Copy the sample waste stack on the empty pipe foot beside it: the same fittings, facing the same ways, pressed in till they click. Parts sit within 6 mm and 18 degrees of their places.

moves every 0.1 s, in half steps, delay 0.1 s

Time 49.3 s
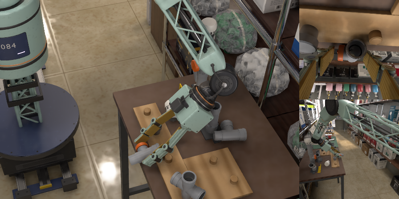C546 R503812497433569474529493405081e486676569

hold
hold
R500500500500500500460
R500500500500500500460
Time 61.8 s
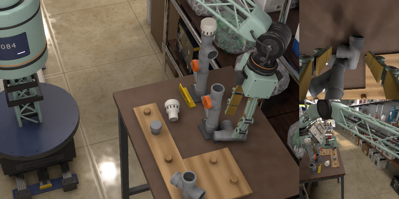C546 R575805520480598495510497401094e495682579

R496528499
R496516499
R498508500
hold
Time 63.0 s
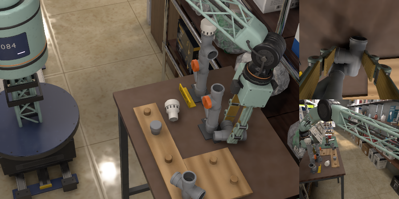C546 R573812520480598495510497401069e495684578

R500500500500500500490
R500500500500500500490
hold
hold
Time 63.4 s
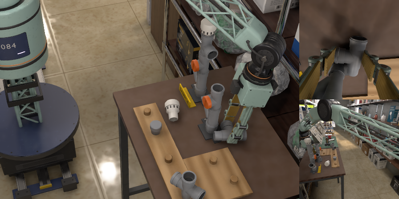C546 R573812520481598495510497401068e495684578

hold
hold
hold
R500486500
R500468500
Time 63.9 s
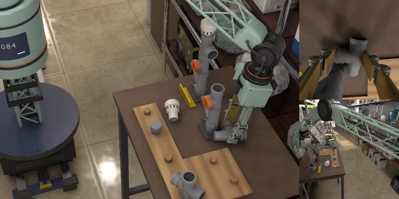C546 R573812520481598495510497401068e495684578

R501448496502498498500
R507436489503496495500
R511418478509496491500
R514402470512494488500
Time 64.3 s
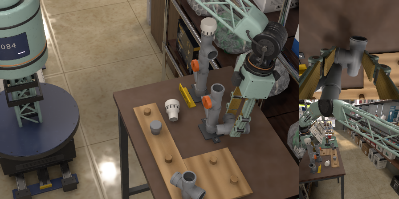C546 R574800518484599495512497401068e493678578

R509394464516490482500
R505394463519486477500
R497388464524482470500
R493390465529480464500
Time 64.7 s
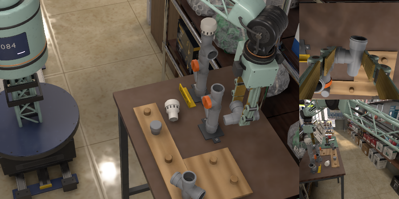C546 R576776511498600505521506402068e484668572

R484398470533478459500
R479410477536476456500
R473422484538474454500
R470434488538474454500
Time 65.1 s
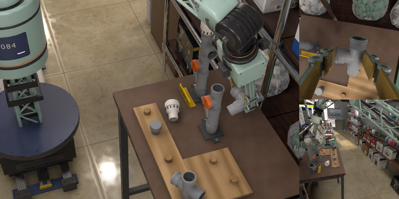C546 R572755505524593528542516411068e468656561

R467444495538474454500
R465454499538474454500
R462462503538472454500
R459470510540472454500
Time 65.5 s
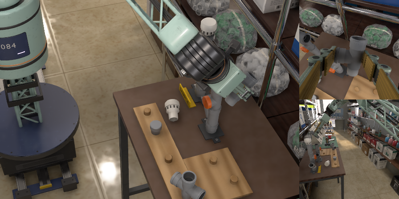C546 R566744505542575551562518423068e455655548

R458482518540472456500
R455492527538472456500
R453510541538472456500
R457526553536472458500
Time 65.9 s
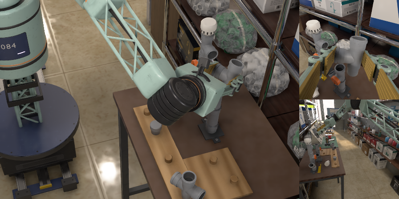C546 R556739510549541577582509443068e448666536

R474542556528478472500
R490550554518484483500
R502546542
R508538525
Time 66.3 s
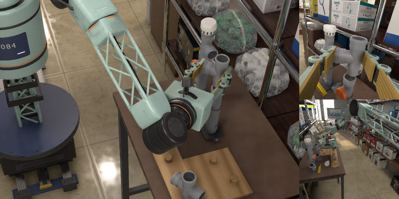C546 R551748521545517588589500455068e451678532

R506520511500498500500
hold
hold
hold
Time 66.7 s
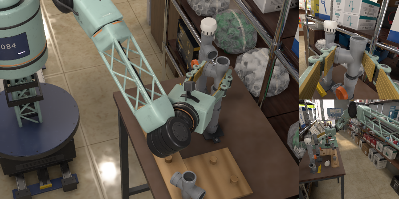C546 R553752523544517588590500456068e453682532

R498502500
R498508500500498500500
R500510500
R502512500
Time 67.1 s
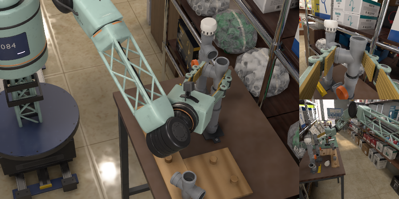C546 R552753523543517589590500456068e453682532

R500510500
R500510500
R500510500
R500512500
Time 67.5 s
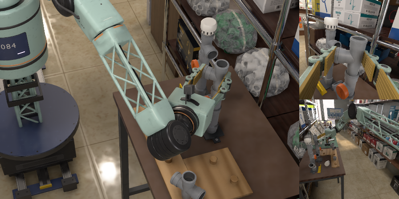C546 R552755524543517589590500456068e454684531

R500512500
R500510500
R500510500
R500512500
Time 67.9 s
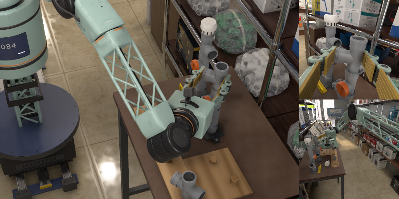C546 R553757524543517589590500456068e454686531

R500512500
hold
R500502500
hold
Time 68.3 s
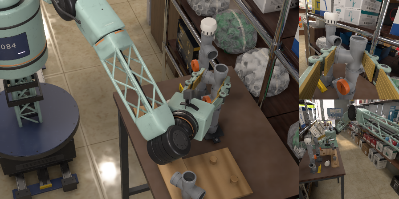C546 R553759524543517589590500456068e454687531

hold
R500500500500500500523
hold
hold
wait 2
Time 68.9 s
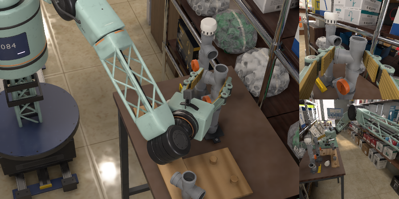C546 R553759524543517589590500456085e454687531

hold
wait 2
R494496487
R486494470
R478488457499504504500
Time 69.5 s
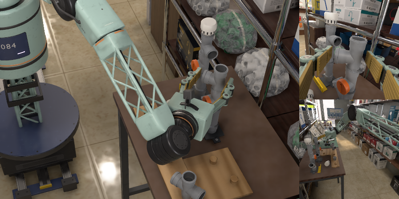C546 R552759523543517589590500456091e454687530

R478480457497508510500
R486470476492516517500
R497470496490524526500
R499468510488528530500
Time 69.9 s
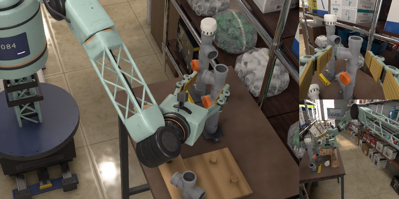C546 R548755514547522585587506451091e448682528

R499474510485528535500
R499476510483528537500
R503476510481532539500
R503478508480534543500
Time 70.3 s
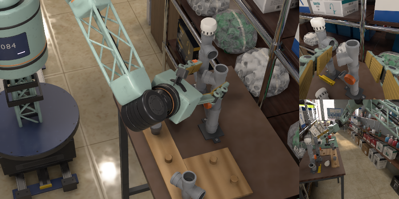C546 R548749517557539572571521432091e442654538

R501478510480536545500
R503480510478538548500
R506480511479536549500
R507480509481536549500
